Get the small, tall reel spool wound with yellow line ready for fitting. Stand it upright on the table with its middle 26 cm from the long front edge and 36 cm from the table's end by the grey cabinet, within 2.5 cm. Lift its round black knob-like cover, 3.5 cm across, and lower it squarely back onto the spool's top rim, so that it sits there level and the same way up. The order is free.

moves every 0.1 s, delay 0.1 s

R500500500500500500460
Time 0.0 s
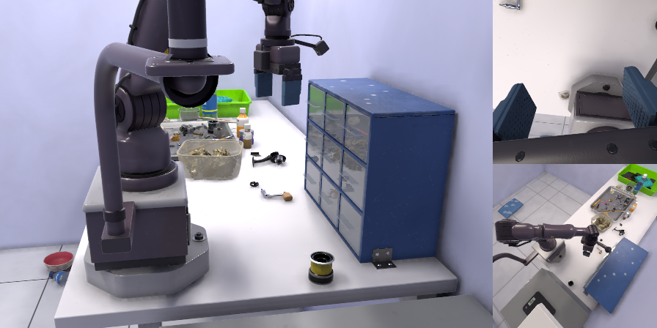C519 R515550502500600501548501412094e480476440

R499502506502500498460
R498506514505499494464
R496512528509499487500
R495519543513499480500
R494522547513499479500e484489538
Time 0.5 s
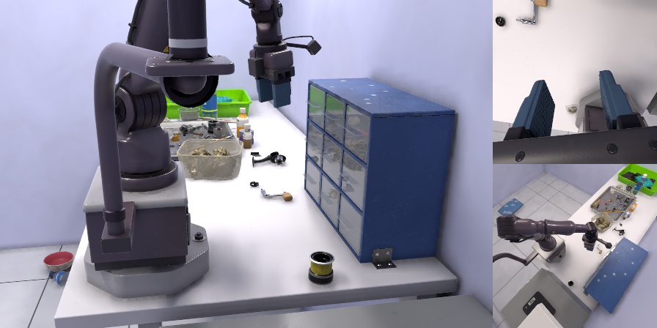C519 R514555514518598512549502413050e476473447

R493520542512499482500e493494535
R493519537511499485500e502500531
R494520535510498486500e510504531
R494521534509498487500e517509533
R494522532509499488500e523514534
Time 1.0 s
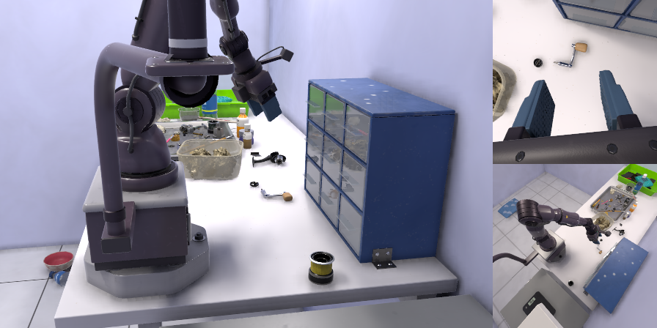C519 R511565532543586528552502415050e477473461

R494526534509499487500e530522539
R493533540509499486500e537535550
R493540543510499486500
R493544540509499487500
R493547535507499489500
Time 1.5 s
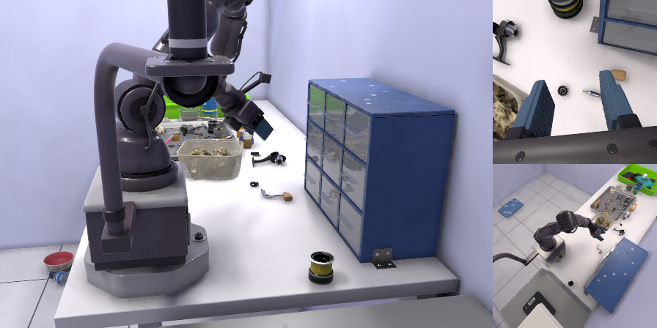C519 R508582552560568541554502416050e494488484

R494550529505499491500
R496548521503499493500
R498542513502499496500
R500532506501499498500e504532515
R500521502e504521507
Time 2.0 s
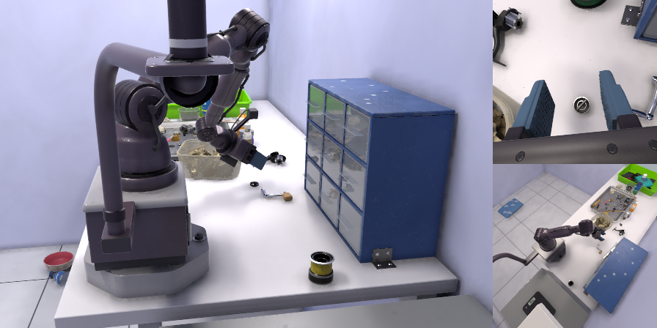C519 R507606564568558546556500417050e500514507

R500511501
hold
R500502500
hold
hold
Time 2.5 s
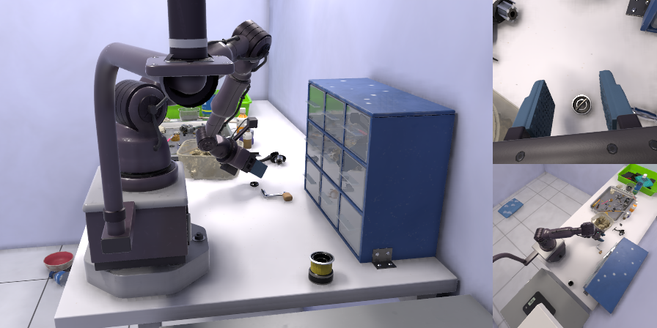C519 R506610564568557546556500417050e501520509

R500505500500500500492
R500510499
R500513499
R500513499
R500509500
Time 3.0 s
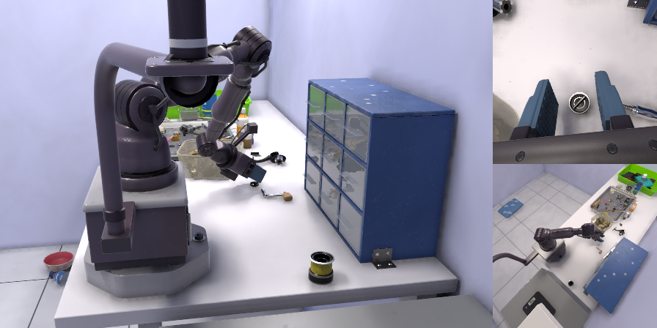C519 R507615564568557546556500417042e501524511

R500505500
R500503500
hold
hold
R500499500500500500460
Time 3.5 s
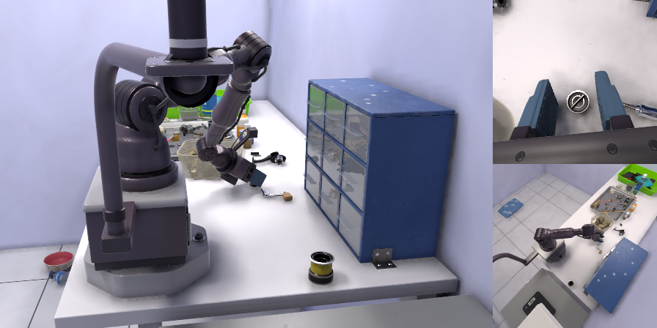C519 R507617564568557546556500417042e501526511

R500499500500500500460
R500500500500500500468
hold
hold
hold
R500490499500501500500
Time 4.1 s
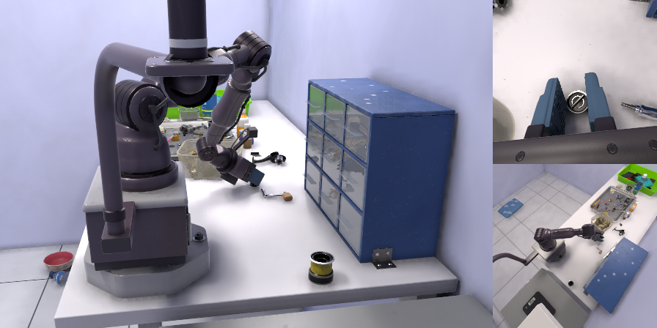C519 R507617564568557546556500417024e501526511

R501479497500503500500
R504468486500509500500e501474488
R508464473500515500500e502471483
R512472460500518500500e504474482
R514483451500519500500e506482482
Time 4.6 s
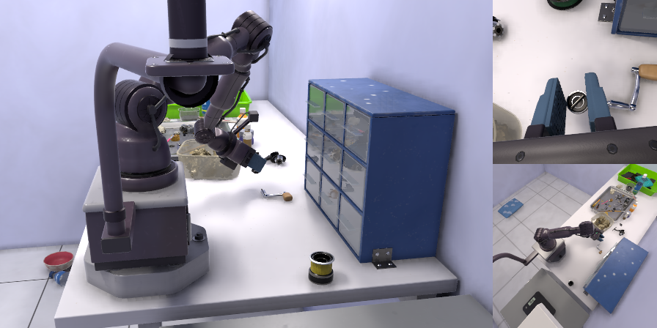C519 R508603556574558535543501410024e502515506

R515493446500520499500e509489483
R515498445499520500500e510494484
R515500445499520500500e511496483
R516500444500520500500
R515501444500519500500
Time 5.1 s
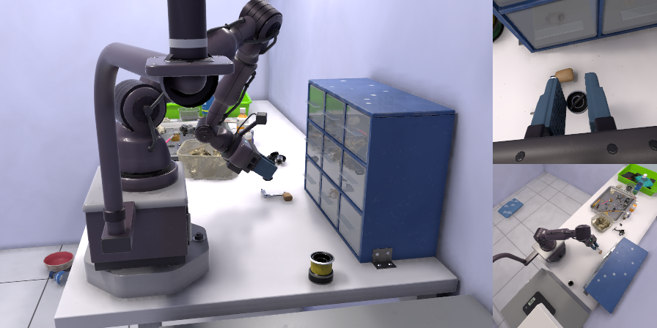C519 R516600524582558505505500400024e507508495

R515501444500519500500
R515500444499520500500e512497477
R515500445499520500500e512498474
R514500445500519500500e511497473
R513500445500519500500e508495472
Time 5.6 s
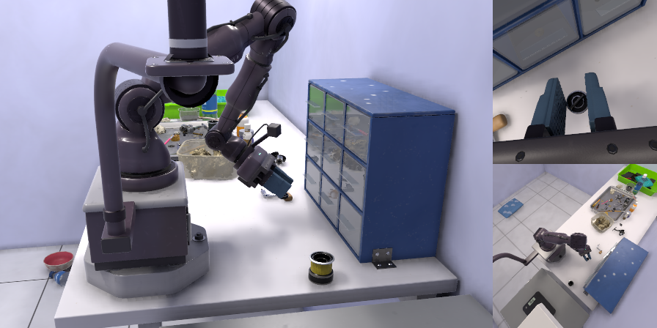C519 R523600494578558476471500404024e512506481

R513500445500519500500e507495471
R514500446500519500500e505494470
R513500446499519500500e504494469
R513500446499519500500
R513500446500519500500
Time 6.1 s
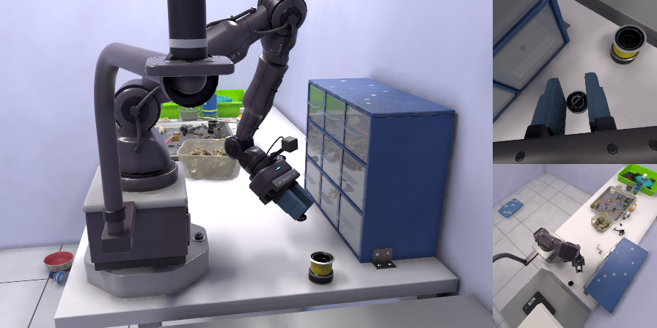C519 R529600465565557451440500420024e514503465

R513501448500517500500
R511503455500513500500
R509504464500508500500e501501477
R506506477500504500500
R503506488
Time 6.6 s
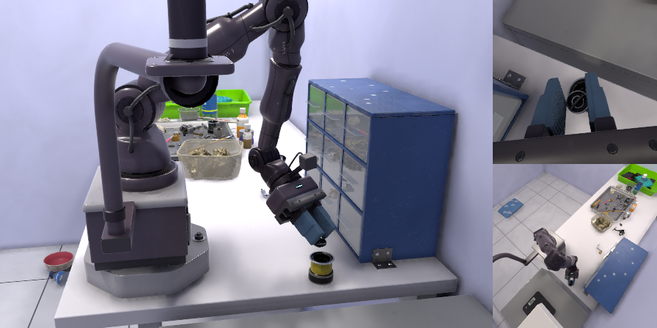C519 R534602443554558438424500434024e513502452

R501504495
hold
hold
hold
R500504500
R500507499
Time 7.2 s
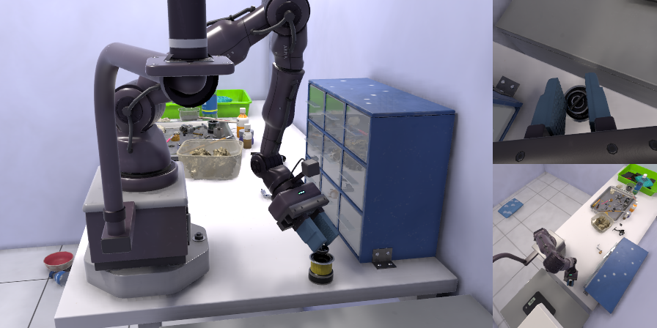C519 R534603442553558438424500435024e514503452

R500508499
R500507500
R500505500
R500503500
hold
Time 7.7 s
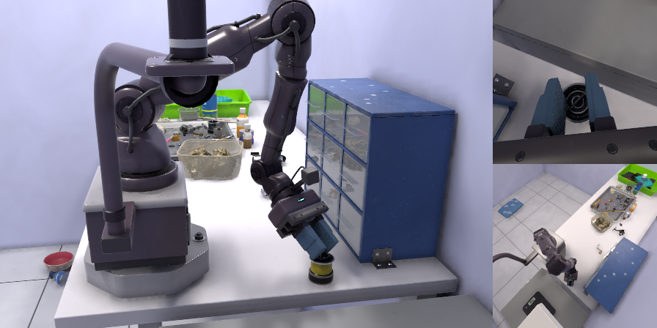C519 R534607442553558438424500435024e516507452

hold
hold
R500500500500500500534
hold
hold
hold
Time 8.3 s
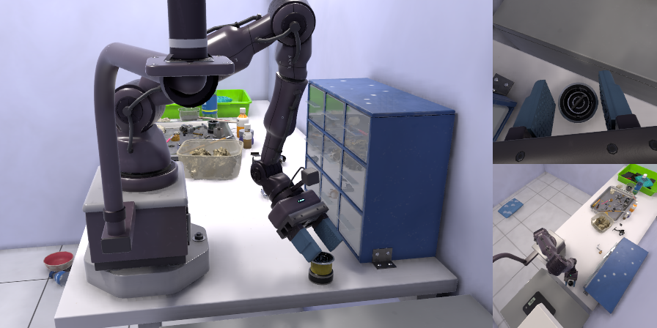C519 R534607442554558438424500434058e516507452

hold
hold
R501508500501500501500
R501515499502500502500
R501517499502500502500
R501516500502500501500
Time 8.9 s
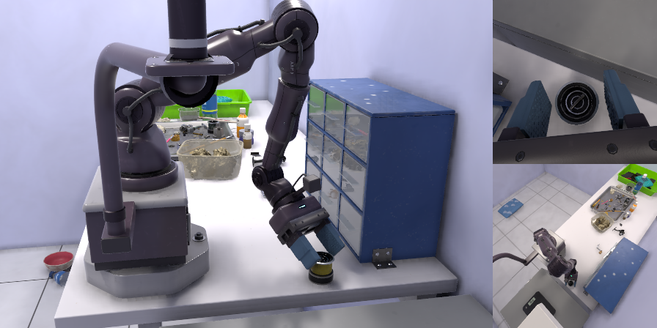C519 R534611441552560439424500435058e518509451

R500512500
R499508500
hold
hold
hold
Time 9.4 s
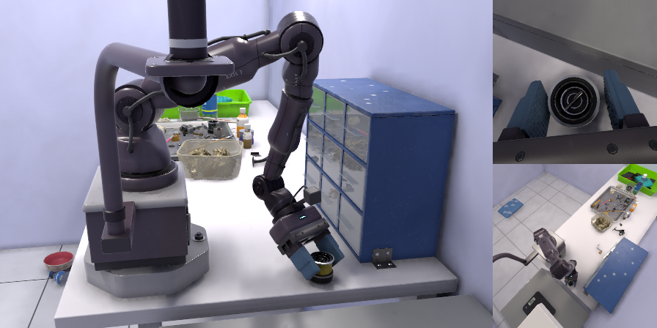C519 R534616441552561440424500435058e520514451

R500500500500500501460
R500500500500500501460
R500500500500500500460
R500500500500500500490
R500500500500500500490
R500500500500500500490
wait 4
R498491504
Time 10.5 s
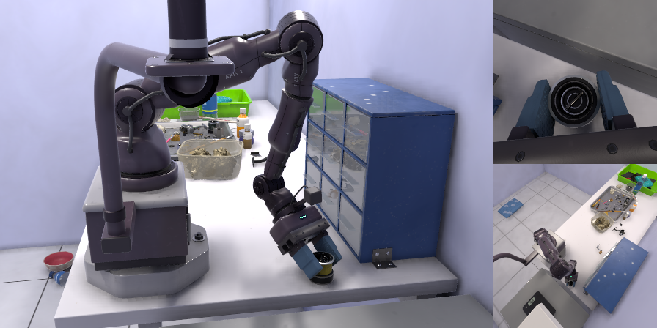C519 R534616442552561440424500435045e520514451

R496483510
R489482524e494487512
R482486538500499500500e498494522
R477492545500495500500e500502530
R476496545500490500500e501507533
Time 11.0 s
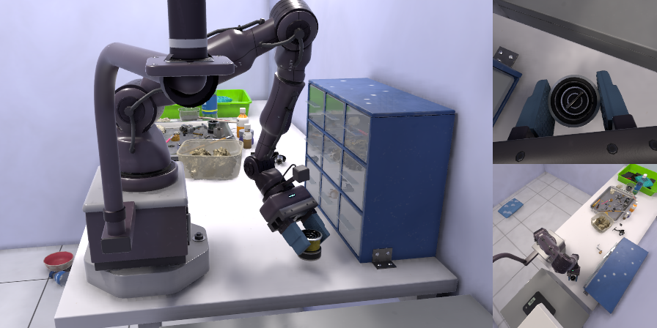C519 R528608456554561442427500432045e518509460

R474499544500485500500e501511534
R474500543500483500500
R472501541500482500500
R470500540500481500500
R468500539500480500500e492516540
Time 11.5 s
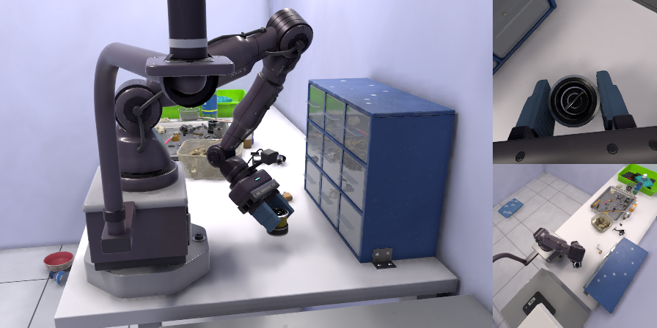C519 R515608477567561458447500415045e518514475

R466500538500481500500e489517539
R465500537500481500500e485517540
R464500535500481500500
R462501533500481500500e472510544
R460501532500481500500e464505545
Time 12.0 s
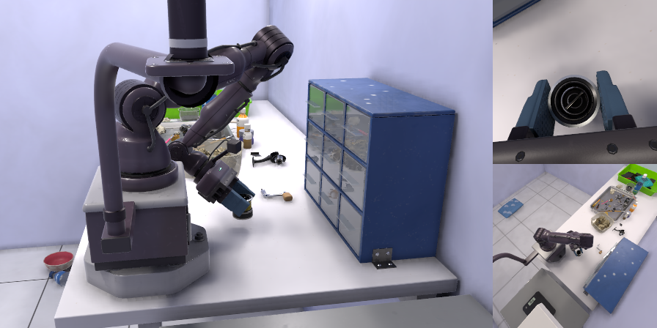C519 R497608497578561484481500402045e512522497

R461502529500482500500e458501543
R462503526500483501500e457501536
R466506522500485501500e464506528
R472509517500487500500e467508523
R480512512501491500500e470507518
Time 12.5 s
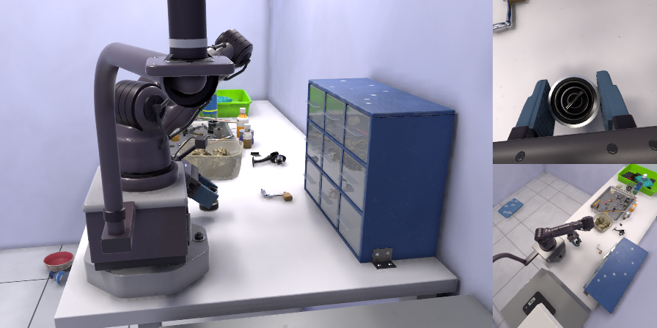C519 R477610513579561511514500401045e488526521

R487514508500494500500e478508513
R494512504
R498508501
hold
hold
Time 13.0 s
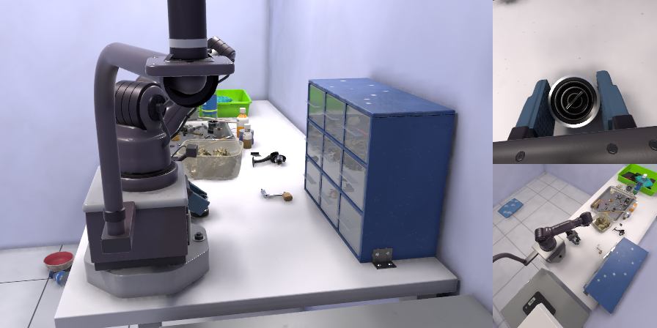C519 R473615515578561515519500402045e482530525

hold
R500500500500500500530
hold
hold
hold
hold
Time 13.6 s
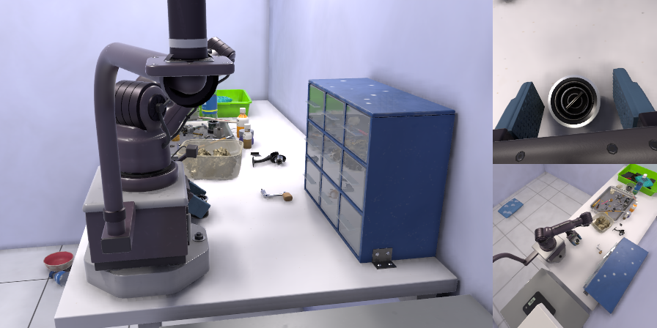C519 R473615515578561515519500402075e482530525

hold
R498496499
R494490499
R487480499
R480469499
R475463500
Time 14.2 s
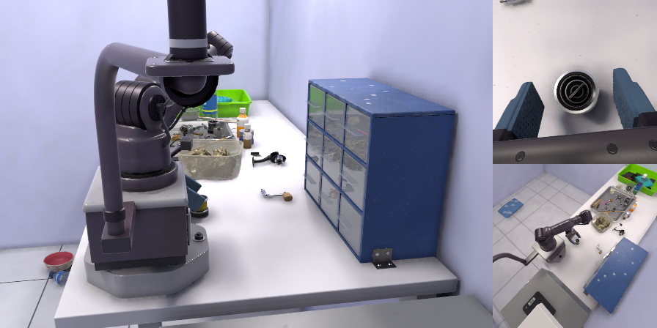C519 R468607515578561515519500402075e479524525

R474463502e489475496
R478469503500500500500e492481496
R484478503
R491488503
R496495501
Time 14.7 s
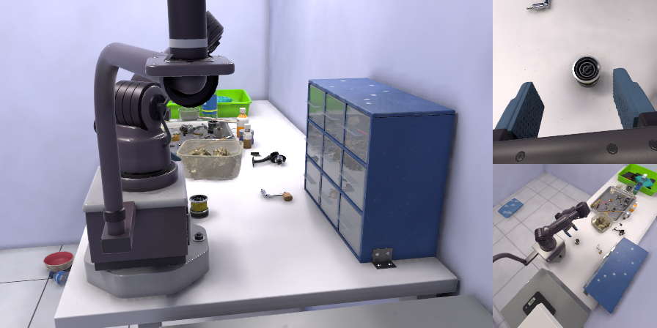C519 R458593516578561515519500402075e475514523

hold
R500500500
hold
hold
hold
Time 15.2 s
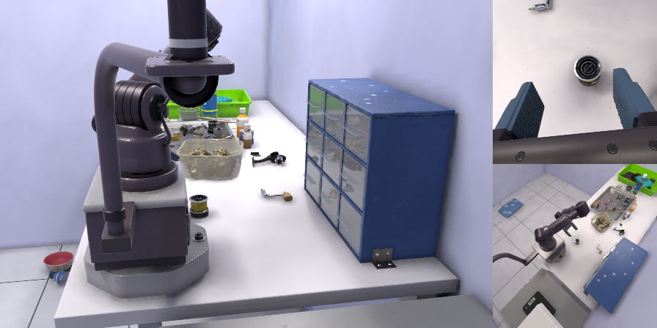C519 R458593516578561515519500402075e475514523

hold
hold
hold
hold
hold
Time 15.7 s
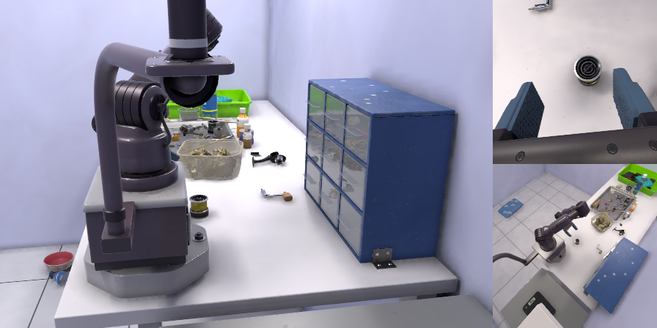C519 R458593516578561515519500402075e475514523

done
